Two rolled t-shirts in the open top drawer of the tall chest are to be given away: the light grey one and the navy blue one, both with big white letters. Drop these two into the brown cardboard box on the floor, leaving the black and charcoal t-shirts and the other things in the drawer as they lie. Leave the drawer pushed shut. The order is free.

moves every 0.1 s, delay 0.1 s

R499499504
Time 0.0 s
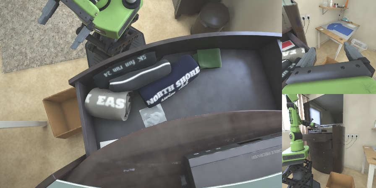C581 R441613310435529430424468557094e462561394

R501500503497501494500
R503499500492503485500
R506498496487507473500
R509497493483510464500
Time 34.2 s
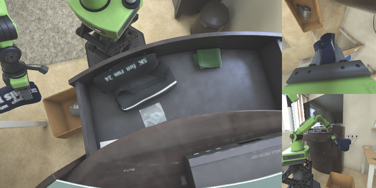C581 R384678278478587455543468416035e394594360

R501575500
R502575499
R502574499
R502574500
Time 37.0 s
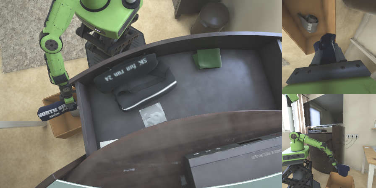C581 R385780276479589460542471414035e402675341

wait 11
R500498502500500500540
R500498502500500500540
R501499503500500500540
R501499503500500500540
R501498503500500500529
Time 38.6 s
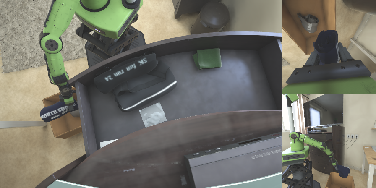C581 R385780276480589460542471414072e402675340

R501498503
hold
hold
hold
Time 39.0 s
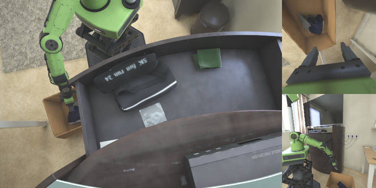C581 R385780276480589460542471414075e402675340

hold
hold
hold
R501495503500500500497
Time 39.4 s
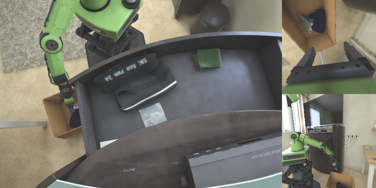C581 R385780276480589460542471414094e402675340

R503480505
R504461508500501499493e480468500
R506442511500502498500
R508431513500502498495
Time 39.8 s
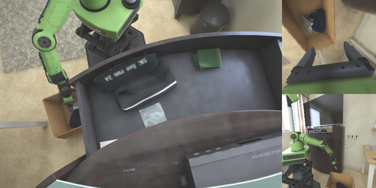C581 R386772277480589460541471414087e396667341

R509426514500502498500
R510427515500502497494
R513427516501502497500e495443507
R517428517501501497492
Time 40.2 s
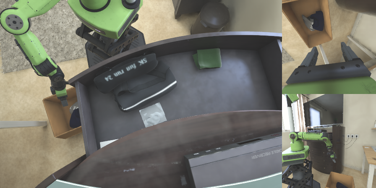C581 R390742283481590460538469413076e386640346

R522430519501502496500
R527433520501502496491
R532435521502502496500e518447506
R536437522502502495489
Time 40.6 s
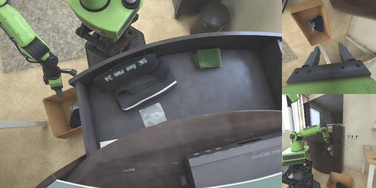C581 R399713290485591461534468412059e386614352

R540440523501502494500
R543442525501502494489
R546444525502502494500
R547445525502502494489e533460518
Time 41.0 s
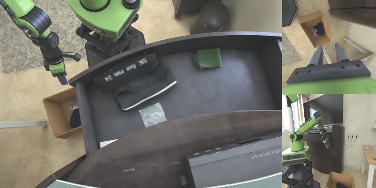C581 R416687299490592462529466411037e396591361

R548445525502501494500e533465521
R549447525501501494490e532469523
R551451524501502493500e531475519
R554457523502502493493e527483512
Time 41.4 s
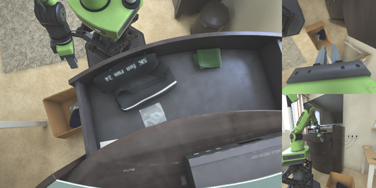C581 R439662309497593464524466409016e413570378

R557466520502502493500e524490501
R561475518501502492500e524493491
R562483514501502492500e527494483
R560489510500502493491e531495478
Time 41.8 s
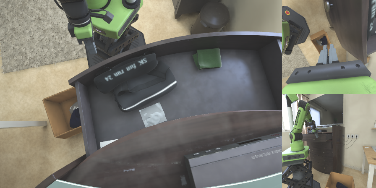C581 R460651315504594466519466408008e420566381

R554493501499502493500e532499475
R544494491498501494500e529502473
R526496480496500496500
R513498471494500497500
